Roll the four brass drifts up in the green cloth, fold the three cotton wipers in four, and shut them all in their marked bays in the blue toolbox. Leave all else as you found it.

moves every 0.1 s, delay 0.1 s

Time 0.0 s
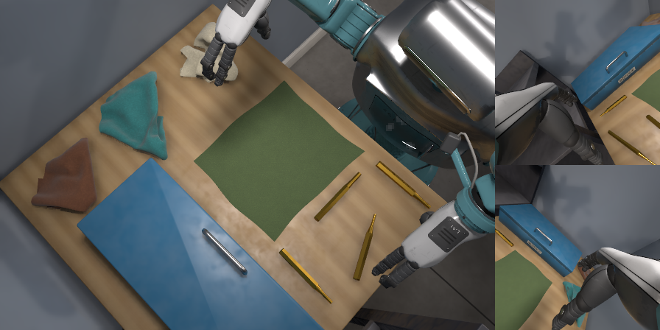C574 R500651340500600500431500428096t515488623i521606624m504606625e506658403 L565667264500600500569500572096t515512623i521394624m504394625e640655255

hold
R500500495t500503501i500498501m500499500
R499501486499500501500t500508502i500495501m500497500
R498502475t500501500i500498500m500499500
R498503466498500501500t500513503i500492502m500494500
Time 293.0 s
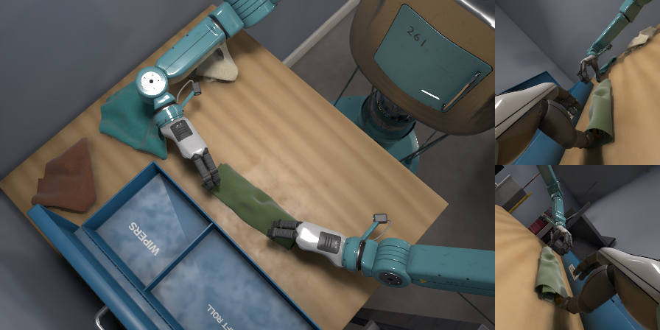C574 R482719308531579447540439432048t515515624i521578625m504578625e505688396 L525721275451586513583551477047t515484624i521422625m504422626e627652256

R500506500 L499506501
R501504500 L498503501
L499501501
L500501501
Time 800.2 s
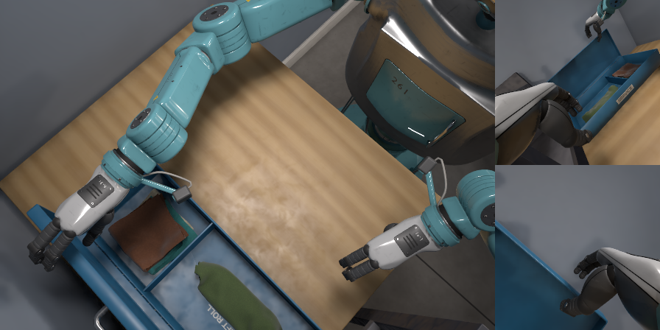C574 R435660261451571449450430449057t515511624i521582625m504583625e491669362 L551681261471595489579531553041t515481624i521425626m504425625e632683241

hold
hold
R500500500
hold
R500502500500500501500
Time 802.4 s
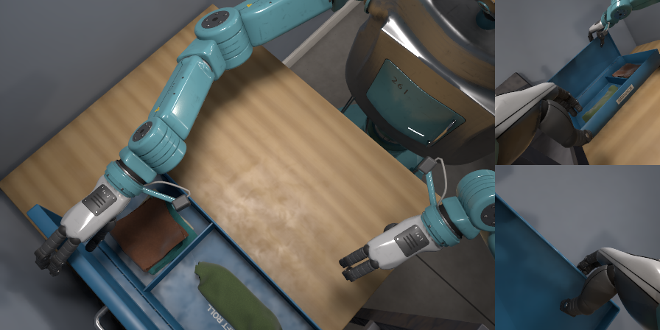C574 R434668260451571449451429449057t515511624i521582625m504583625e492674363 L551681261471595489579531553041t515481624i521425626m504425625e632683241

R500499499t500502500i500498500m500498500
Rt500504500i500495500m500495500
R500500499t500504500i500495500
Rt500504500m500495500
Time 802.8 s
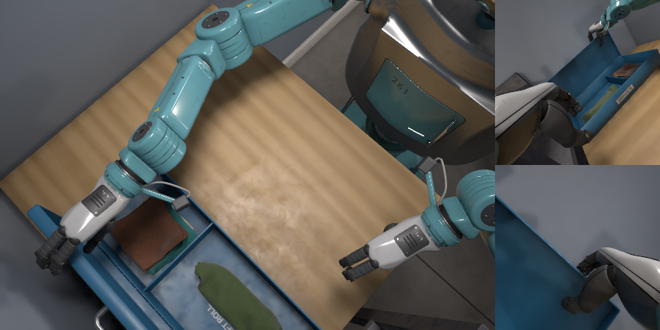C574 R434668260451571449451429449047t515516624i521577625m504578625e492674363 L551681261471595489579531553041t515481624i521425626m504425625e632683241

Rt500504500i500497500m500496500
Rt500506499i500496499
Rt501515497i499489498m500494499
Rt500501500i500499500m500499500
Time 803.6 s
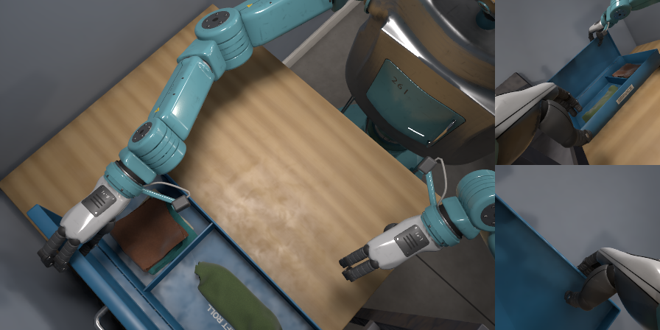C574 R434668260451571449451429449028t515526623i521568625m504570625e492673362 L551681261471595489579531553041t515481624i521425626m504425625e632683241

R500500500t500500501i500499500m500500501
Rt500507499i500495499m500497500
Rt499494502i500503502m500500501
Rt500501500i500499500m500498499
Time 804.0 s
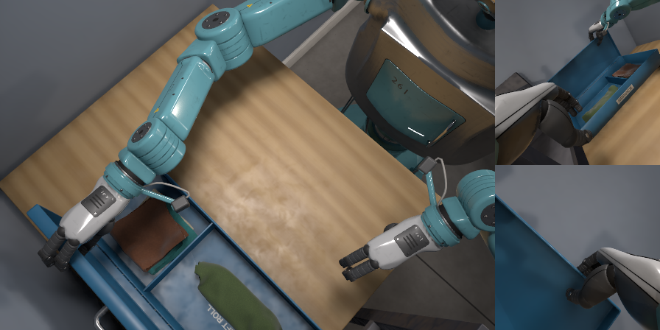C574 R434668260451571449451429449021t515530624i521565625m504567625e492673362 L551681261471595489579531553041t515481624i521425626m504425625e632683241

Rt499495501i500503501m500500501
hold
Rm500500501
R501500501
R503500502
R503500503
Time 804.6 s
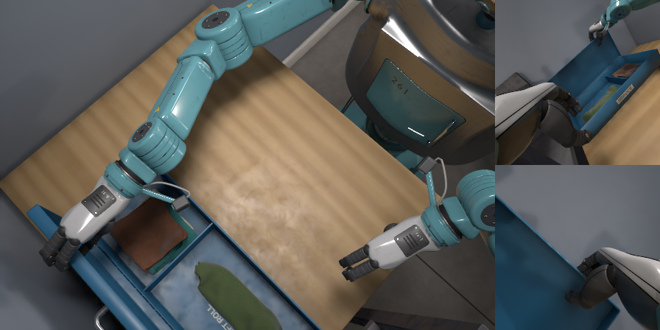C574 R434668260451571449451429449025t515527624i521567625m504567626e492674363 L551681261471595489579531553041t515481624i521425626m504425625e632683241

R503500504
R504500504
R505501504499500501500i500499500
R504501504
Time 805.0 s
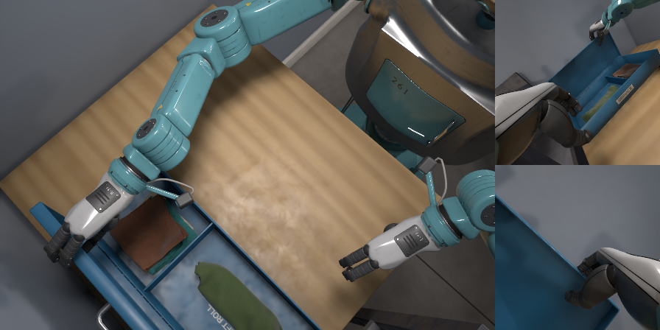C574 R436668261450570449452429450025t515527624i521568626m504567626e491675365 L551681261471595489579531553041t515481624i521425626m504425625e633683241

R504501505
R504501505i500498499
R504501504
R504501503
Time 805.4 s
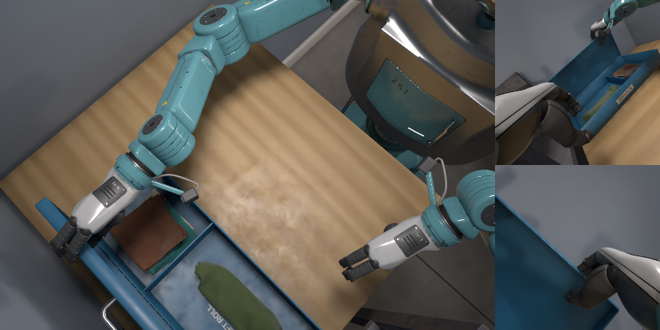C574 R438668263450570448452428450025t515527624i521567625m504567626e490677367 L551681261471595489579531553041t515481624i521425626m504425625e633683241

R503501503499500501500i500498500
R503500503
R503500503
R503500503
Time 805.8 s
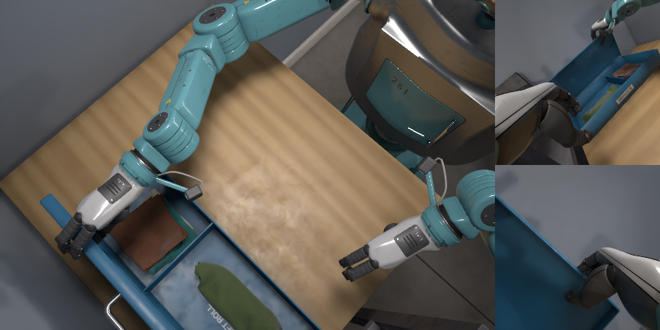C574 R439668265449569448452427450024t515527624i521566625m504567626e490678369 L551681261471595489579531553041t515481624i521425626m504425625e633683241

R503500503
R503500504499500500500
R504500504
R504500505500500501500
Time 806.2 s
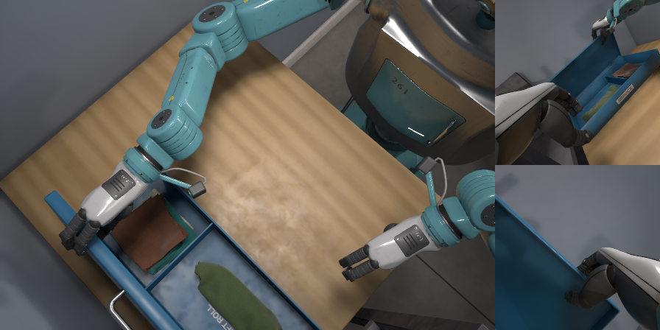C574 R440668266449568447452427451024t515527624i521566625m504567626e490680371 L551681261471595489579531553041t515481624i521425626m504425625e633683241

R504500505500500501500i500500501
R504501504
R504501504499500500500
R504501504499500501500i500500499
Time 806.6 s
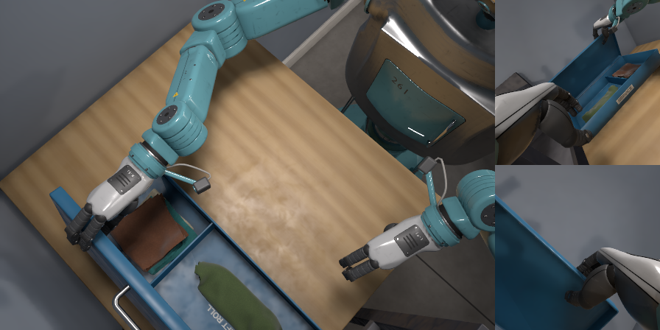C574 R442668268449568447453426451025t515527624i521567626m504567626e489681373 L551681261471595489579531553041t515481624i521425626m504425625e632683241

R504501504
R504502504e498500507
R504502504
R504501504499500500500
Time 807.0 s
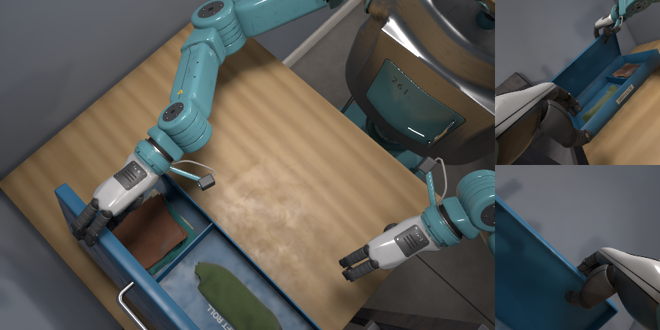C574 R444669270448567447454426452025t515527624i521567625m504567626e489681375 L551681261471595489579531553041t515481624i521425626m504425625e632683241

R503501504
R503501503500500501500
R502501503500500501500
R502501502
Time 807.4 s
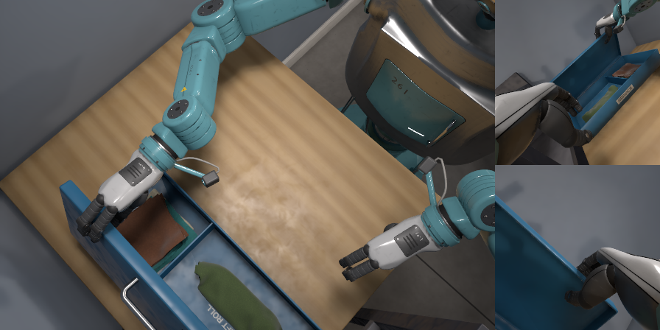C574 R445669271447566446454425452025t515527624i521567625m504567626e488683377 L551681261471595489579531553041t515481624i521425626m504425625e632683241

hold
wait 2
R500501501i500499500
R501502501499499500500t500502500i500498500m500498499
R502502502i500499500
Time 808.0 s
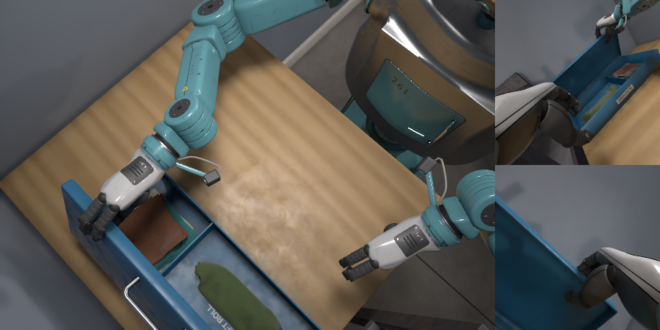C574 R445670272448566446455425452024t515527624i521567625m504567626e488683378 L551681261471595489579531553041t515481624i521425626m504425625e632683241

R503503503t501507499i500496499m500496499
R503503504t501511497i500493498m500495499 L499500500
R504503504t501514496i500491497m500494498
R503503504499501501500
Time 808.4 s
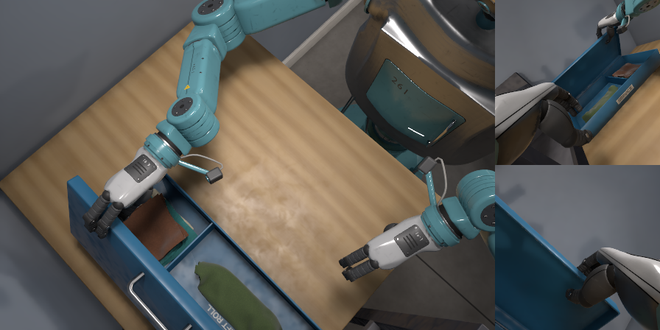C574 R447671273448565445455424453011t516535623i521561624m504562624e488685379 L551681261471595489579531553041t515481624i521425626m504425625e632683241

R504503504t499493502i500504502m500502501 L499499500500501499500
R504502504t499493502m500502501
R504502504t500499501i500501501m500500501 L499499500
R504503504499500501500t500496502i500501501m500501501 L499500500
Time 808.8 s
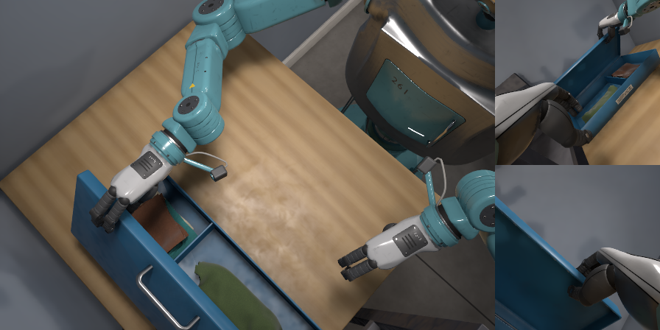C574 R448672275447564445455423454013t515534623i521563625m504562625e488686381 L550681261472595489580530553041t515481624i521425626m504425625e632682241

R504504505t500496502 L498500500501499500500
R504504505 L497499500
R504503505m500501500 L496497500
R505504504499500501500 L494497501500500499500
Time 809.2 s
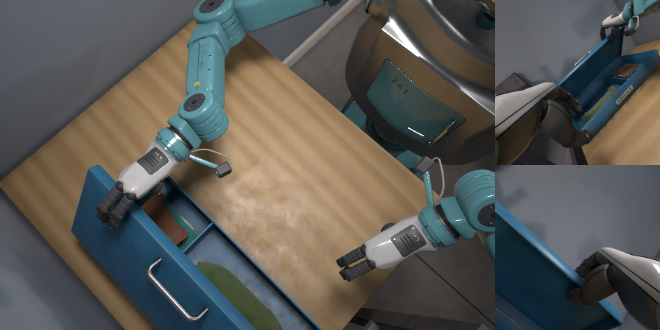C574 R450673277446563444456423455018t515530625i521563626m504562625e489688384 L549681261472595490579529554041t515481624i521425626m504425625e630682241

R505504504 L492496501501500499500t500499500i500501500m500501500
R504504504t500501499 L490494501
R504504505499500500500 L488493500501499499500
R505504505499500501500 L486493501i500501500
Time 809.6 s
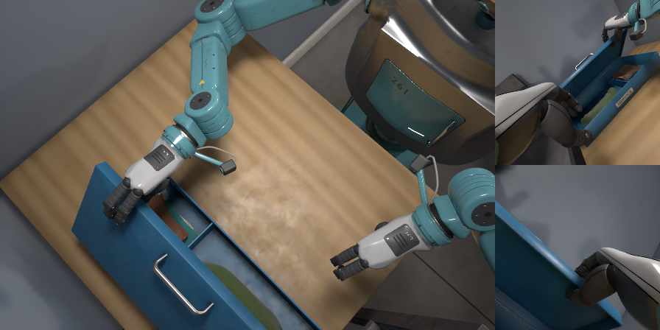C574 R452675278446562444457422455018t515530625i521563626m504563625e489691386 L546678262473596491579528554039t515480624i521426626m504426625e625680242

R505505506i500501500m500501500 L484493501501499499500
R505505505499500501500 L483492500t501496500i500503500m500502500
R505505505t500500499i500502500m500502500 L483492500501499500500t500498500i500502500
R505505506 L482493501502499500500t501496500i500503500
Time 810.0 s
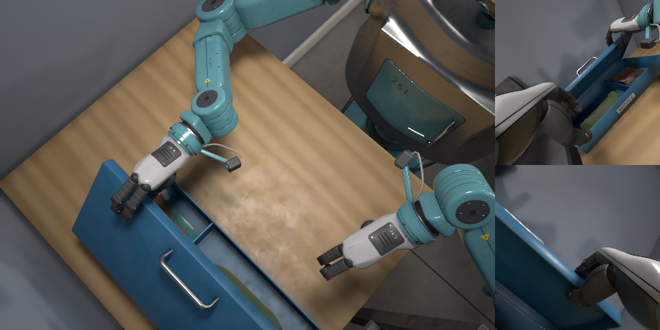C574 R454677281445560443458420457019t515530624i521564626m504563625e490693388 L539675262475596492579526556036t515479624i521428625m504427625e618677244

R505505506499500501500t500498500i500502500m500502500 L482493501502499499500t500499500i500501500m500501500
R505506505 L482493501501499499500t500497500i500503500m500501500
R505506505t500497500i500502500m500503500 L482493501501498500500t500501500i500501500
R505506505500500501500m500502500e500501507 L482494500501498500500t499500500m500501500
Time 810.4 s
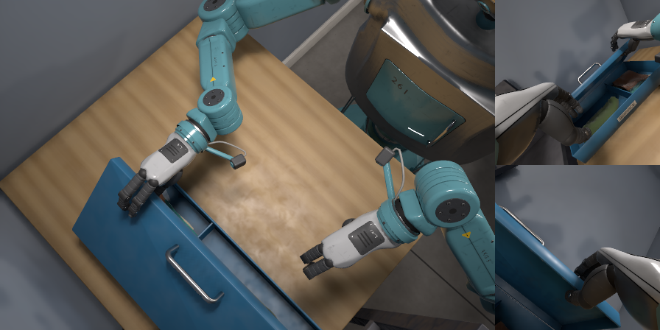C574 R456680283444559442459419458024t515527624i521566626m504565625e491695391 L531672262476597494578523558032t515476624i521430625m504429625e611673246

R505506504499499501500t500497500i500503500m500503500 L482495500501499499500t500501500m500501500
R504507504 L484497500501499499500
R504507505499500500500t501499500i500502500m500502500 L485498500501499500500
R504507504499500501500 L485499500501499500500t500499500m500501500
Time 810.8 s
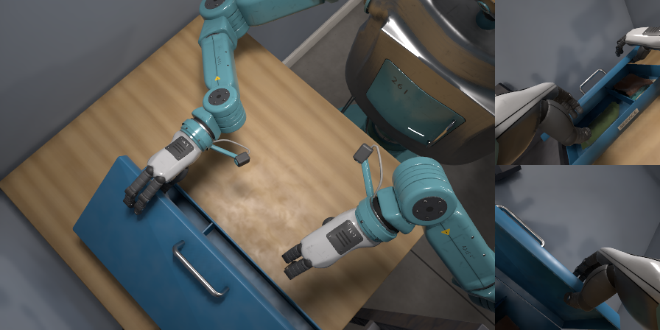C574 R458683285444558441460419458031t515523624i521568626m504568625e491697394 L524671262478597495577521560032t515477624i521430625m504430625e605671249

R504507504t501500500i500502500m500502500 L485500499502499500500i500501500
R504507504499500501500 L485501499502499499500i500501500
R504507504t500499500i500502500m500502500 L485502499501499499500e493490504
R504507503t499500500 L484502500501498499500e495485503
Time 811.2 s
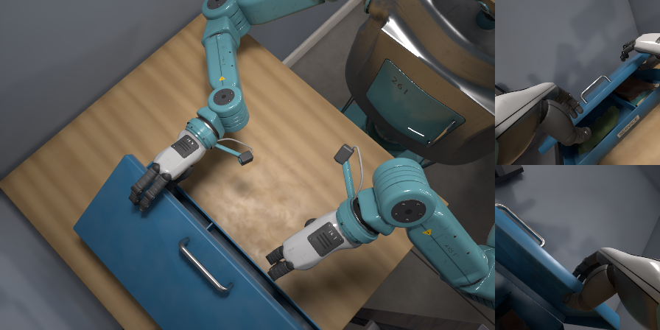C574 R460686287443556440461417460034t516522624i521570626m504570625e493699396 L518671262479598497577518561030t515476624i521431625m504430625e601668252

R504507503500500501500i500502500m500501500 L483502499502498500500e495484503
R503508503499500501500m500501500 L483502498502498500500
R503508503t500501500m500501500 L483502498502499499500
R503507503 L483503499502499499500t500499500m500501500
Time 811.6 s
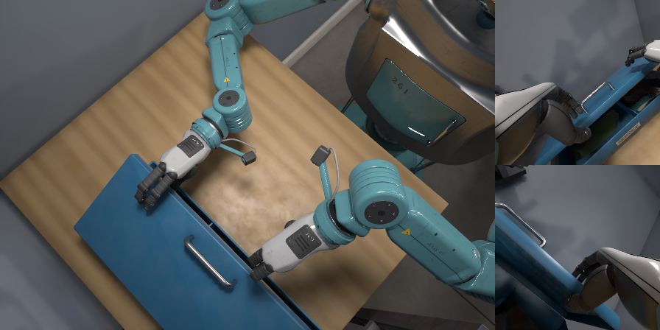C574 R461689288442555439462416460037t515520624i521572626m504572625e494702398 L510672262480598499575516564030t515476624i521431625m504431625e598663254

R502506503t500501500i500501500m500501500 L484503499501498499500
R502507502499500501500 L486503498501498500500
R502506502t500501500m500501500 L487502498501499500500i500501500
R502506502 L488503499502499500500i500501500
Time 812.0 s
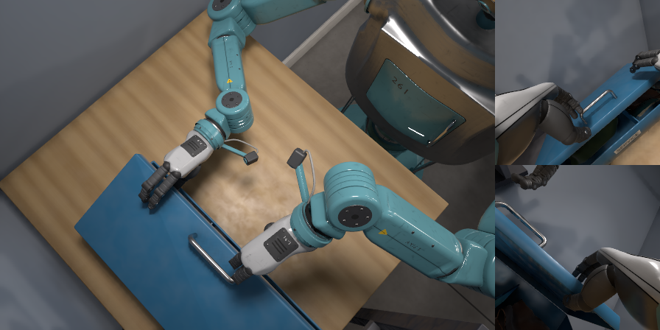C574 R462692289442554439463416461038t515520625i521573626m504573625e496704400 L504673261482598501574513566029t515475624i521431625m504431625e593662258

R501505502t500501500i500501500m500501500 L488502499501499499500i500500499
R501504501 L490502499501499499500i500499500
R501503501 L492501499i500499500
R501503501500500501500 L495501500
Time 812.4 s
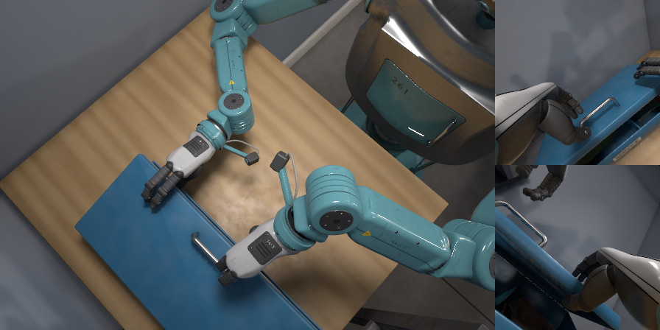C574 R463694289442553439463415462040t515519625i521574626m504574625e496705400 L499674261483599503573511567029t515475624i521431625m504431625e590661262

L497501500500499500500
hold
Rt500502499
hold
